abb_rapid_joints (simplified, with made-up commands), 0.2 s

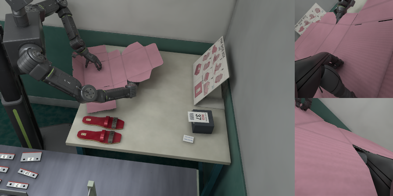R joints 44 16 -50 45 107 -44 -83, 610 -52 787, 16 36 -92, 38 84 39, 23, tips 46 87 62, 22 120 81, 4 125 91, -15 122 82, -34 103 71. L joints 75 60 -124 125 7 -40 77, 385 173 817, 2 -1 -100, -85 52 -2, 81, tips 12 10 103, 17 -88 105, 2 -91 103, -11 -90 102, -24 -88 86. Torso joints 759. Base. Camera 248 -1333 2045, 24 66 -71, 95 -29 6
T_ROB_R: MoveAbsJ [43.9,16.2,-49.9,45.0,107.1,-44.5,-82.9], v10, fine, tool0;
T_ROB_R: g_MoveTo 22.8;
T_ROB_R: Set_thumb [46.4,87.1,62.5];
T_ROB_R: Set_index [22.5,120.2,81.3];
T_ROB_R: Set_middle [4.0,124.7,90.7];
T_ROB_R: Set_ring [-15.0,121.8,81.8];
T_ROB_R: Set_little [-33.8,103.1,71.4];
T_ROB_L: MoveAbsJ [74.8,60.4,-123.8,125.3,6.9,-39.8,77.5], v10, fine, tool0;
T_ROB_L: g_MoveTo 80.6;
T_ROB_L: Set_thumb [12.4,9.5,103.5];
T_ROB_L: Set_index [17.4,-87.9,104.6];
T_ROB_L: Set_middle [2.4,-90.8,103.5];
T_ROB_L: Set_ring [-10.5,-90.1,102.1];
T_ROB_L: Set_little [-23.6,-87.9,85.7];
Set_torso [759.0];
Set_base [0.0,0.0,0.0];

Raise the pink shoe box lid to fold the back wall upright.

T_ROB_R: MoveAbsJ [45.7,21.5,-50.3,55.3,107.3,-51.5,-78.7], v300, fine, tool0;
T_ROB_R: g_MoveTo 23.6;
T_ROB_R: Set_thumb [46.8,86.9,63.2];
T_ROB_R: Set_index [23.2,120.6,81.0];
T_ROB_R: Set_middle [4.0,128.7,85.6];
T_ROB_R: Set_ring [-14.8,121.5,81.8];
T_ROB_R: Set_little [-34.0,103.2,71.1];
T_ROB_L: MoveAbsJ [75.1,59.3,-124.3,124.0,9.6,-39.4,76.3], v30, fine, tool0;
T_ROB_L: Set_thumb [12.4,10.2,103.6];
T_ROB_L: Set_index [17.4,-89.2,104.0];
T_ROB_L: Set_middle [4.2,-88.6,106.0];
Set_base [0.1,0.0,0.0];
